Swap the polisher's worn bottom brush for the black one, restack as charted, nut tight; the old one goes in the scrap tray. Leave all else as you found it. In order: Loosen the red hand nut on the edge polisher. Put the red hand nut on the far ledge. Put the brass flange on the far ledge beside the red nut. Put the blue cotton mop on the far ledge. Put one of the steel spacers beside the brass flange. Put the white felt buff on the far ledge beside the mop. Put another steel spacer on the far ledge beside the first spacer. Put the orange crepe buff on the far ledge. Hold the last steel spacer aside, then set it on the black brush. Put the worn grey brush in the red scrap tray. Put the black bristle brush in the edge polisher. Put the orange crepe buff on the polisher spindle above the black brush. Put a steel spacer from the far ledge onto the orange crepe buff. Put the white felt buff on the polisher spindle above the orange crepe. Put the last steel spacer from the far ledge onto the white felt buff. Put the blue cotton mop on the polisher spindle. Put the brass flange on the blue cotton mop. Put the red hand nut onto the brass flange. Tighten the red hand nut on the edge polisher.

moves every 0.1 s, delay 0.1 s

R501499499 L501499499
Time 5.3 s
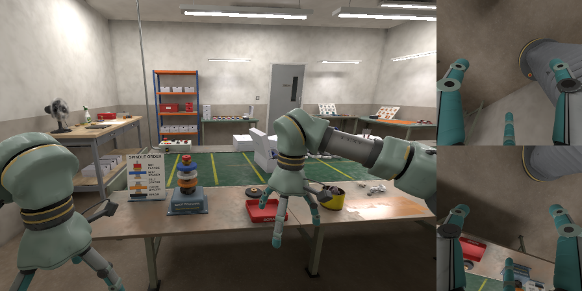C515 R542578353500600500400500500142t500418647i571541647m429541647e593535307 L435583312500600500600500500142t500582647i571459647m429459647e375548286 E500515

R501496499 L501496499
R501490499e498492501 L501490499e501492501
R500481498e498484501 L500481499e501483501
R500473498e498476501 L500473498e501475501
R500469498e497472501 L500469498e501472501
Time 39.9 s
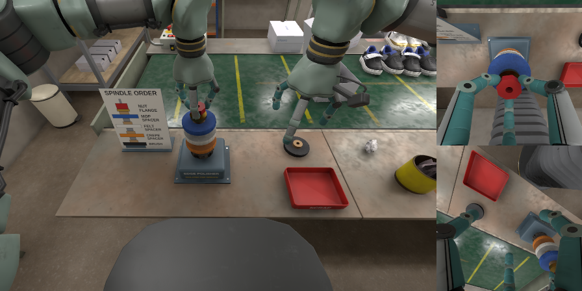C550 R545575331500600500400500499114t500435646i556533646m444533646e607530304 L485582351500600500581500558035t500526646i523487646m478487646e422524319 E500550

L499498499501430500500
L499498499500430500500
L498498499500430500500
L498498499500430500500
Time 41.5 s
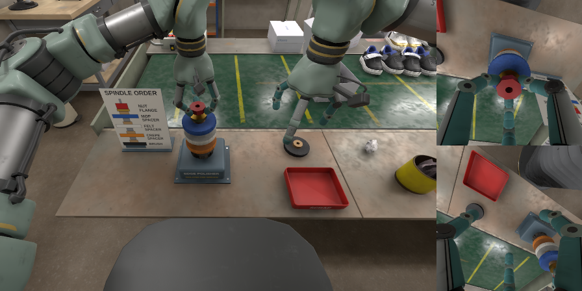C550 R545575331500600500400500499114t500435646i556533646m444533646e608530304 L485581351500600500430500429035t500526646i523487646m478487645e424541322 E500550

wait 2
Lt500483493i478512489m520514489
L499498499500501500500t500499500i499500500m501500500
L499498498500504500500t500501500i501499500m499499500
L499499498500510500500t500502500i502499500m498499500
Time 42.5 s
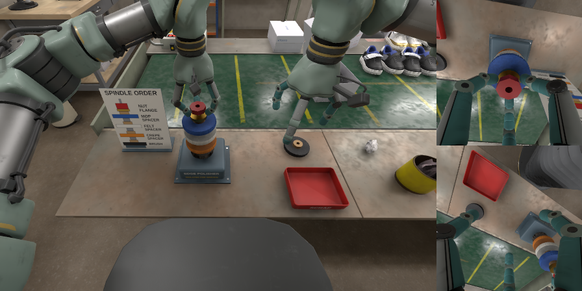C550 R545575331500600500400500499114t500435646i556533646m444533646e608530304 L485581351500600500415500447045t500530646i526485647m474485646e424539322 E500550

L499498498500568500500
L499499498500568500500
L499498499500568499500
L499499499500569500500e500491498
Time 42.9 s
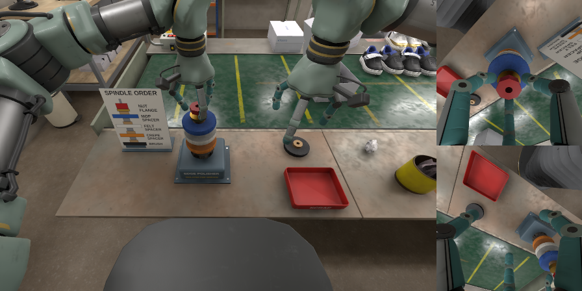C550 R545575331500600500400500499114t500435646i556533646m444533646e608530304 L485581351500600500403500526051t500533646i529483647m471483646e422534321 E500550

L499499499500569500500
L499499498500569500500
L500498499500568500500
L499499499500568500500
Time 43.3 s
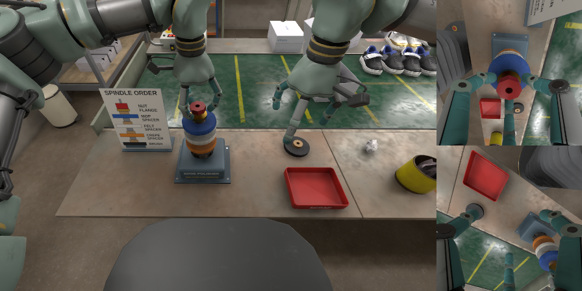C550 R545575331500600500400500499114t500435646i556533646m444533646e608530304 L485581351500600500454500589051t500533646i529483647m471483646e422530320 E500550

L499499499500568500500
L499499498500569500500
L500498498500569500500
L500498498500569500500
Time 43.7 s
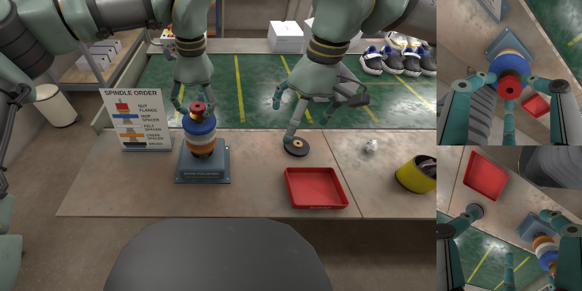C550 R545575331500600500400500499114t500435646i556533646m444533646e608530304 L485581351500600500535500594051t500533646i529483647m471483646e422526319 E500550

L499499499500568500500
L499499499500568499500
L499499499500569499500
L499498499500569499500
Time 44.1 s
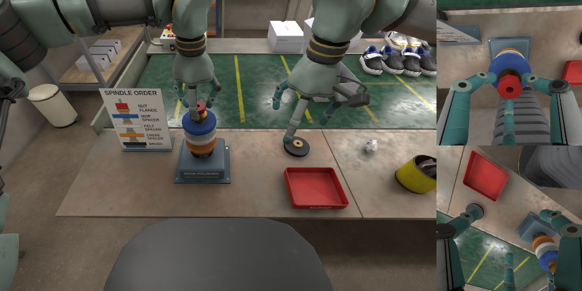C550 R545575331500600500400500499114t500435646i556533646m444533646e608530304 L485581351500600500593500537051t500533646i529483647m471483646e423522318 E500550

L499499499501569500500e502498500
L499499498501568500500
L500499498500568500500
L499498499500568500500
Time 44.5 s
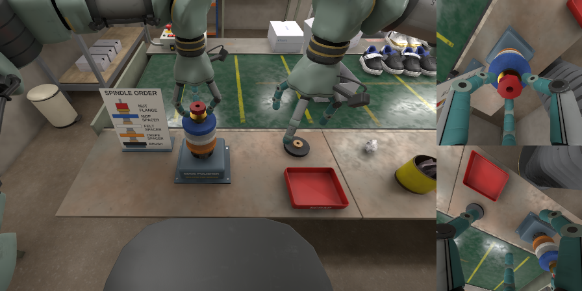C550 R545575331500600500400500499114t500435646i556533646m444533646e608530304 L485581351500600500590500456051t500533646i529483647m471483646e423520317 E500550

L499499499500569500500
L499499499500565500500
L500499499500546500500
hold
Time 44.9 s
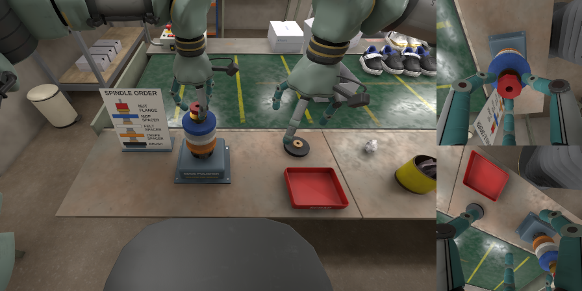C550 R545575331500600500400500499114t500435646i556533646m444533646e608530304 L485581351500600500529500404051t500533646i529483647m471483646e423518317 E500550

hold
hold
L499499498
hold
Lt500496500i496502500m503502500
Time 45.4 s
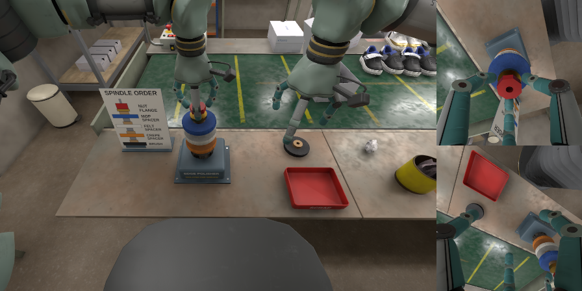C550 R545575331500600500400500499114t500435646i556533646m444533646e608530304 L485581351500600500509500400051t500533646i529483647m471483646e424518317 E500550

Lt500492500i493504500m506504500
L499498498500499500500t500492498i489506497m510506497
L499498498500497500500t500498500i498501500m501501500
L499498498501491500500t500494498i491505497m507504498
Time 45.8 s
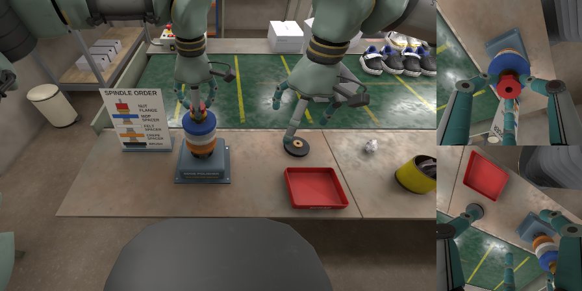C550 R545575331500600500400500499114t500435646i556533646m444533646e608530304 L485581351500600500509500400041t500528646i525485647m476486646e423518317 E500550

L499498498501472500500t500481492i476514488m522513489
L499498498500452500500t500470484i463521474m535521476
L499498499500438499500t500468482i460522470m537522472
L499498499500434499500m536522473
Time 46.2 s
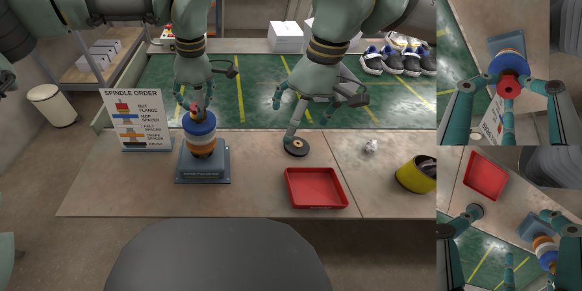C550 R545575331500600500400500499114t500435646i556533646m444533646e608530304 L485581351500600500537500407037t500526645i524487646m478486645e423518317 E500550

L499498499500433500500i461521471m535522474
L498498499500432500500m534523474e500510504
L498498499500432500500i460520471
L498498499500432500500
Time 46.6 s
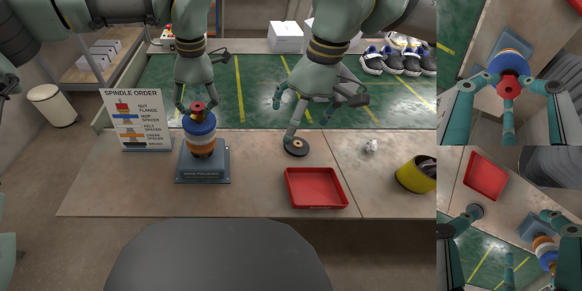C550 R545575331500600500400500499114t500435646i556533646m444533646e608530304 L485581351500600500593500462036t500526645i524488646m479486645e423520317 E500550

L498497499500432500500
L498497499500432500500
L498497498500432500500
L498497498500432500500
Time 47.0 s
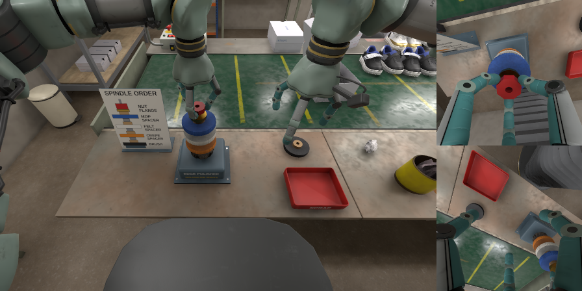C550 R545575331500600500400500499114t500435646i556533646m444533646e607530304 L485581351500600500591500542036t500526645i524488646m478487645e422523318 E500550

L498496498500432500500
L498496498500432500500
L498496498500432500500e500512503
L498496498500432500500e500513503
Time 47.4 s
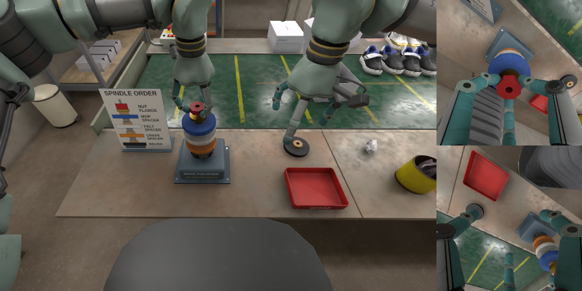C550 R544575331500600500400500499114t500435646i556533646m444533646e607530304 L485581351500600500530500595036t500526645i524487646m478487645e422526319 E500550

L498495498500432500500e501513503
L498495498500432500500i461519472
L498496498500432500500
L499498498500432500500
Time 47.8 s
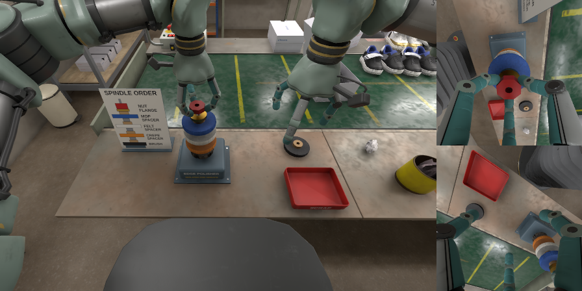C550 R545575331500600500400500499114t500435646i556533646m444533646e608530304 L485580351500600500451500587036t500526645i523487646m478487645e422529320 E500550

L499499498500432500500
L499499498500432500500
L499499498500433500500
L499499498500436500500
